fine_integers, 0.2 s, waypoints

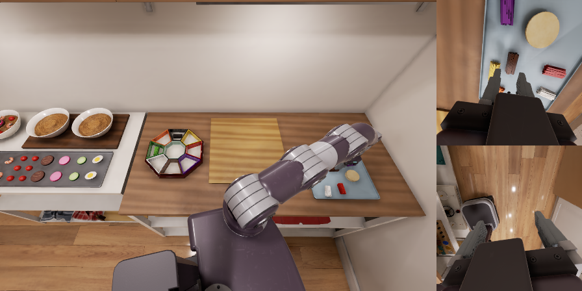R 381 -445 252, 0 0 -100, 0 -100 0, 94. L 601 365 64, 2 1 -100, -17 -99 -2, 32. Base. Head 78 56. Camera -41 69 846, 11 55 -83, 98 -21 0
38135,-44537,25216,-31413,-2,33,9400,60103,36457,6384,-31145,2687,-250,3250,0,0,0,13616,9771

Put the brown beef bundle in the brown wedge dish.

38104,-44530,25224,-31412,-2,16,9400,60478,36292,6286,-31119,2681,-485,3250,-2,-5,-2,13593,9770
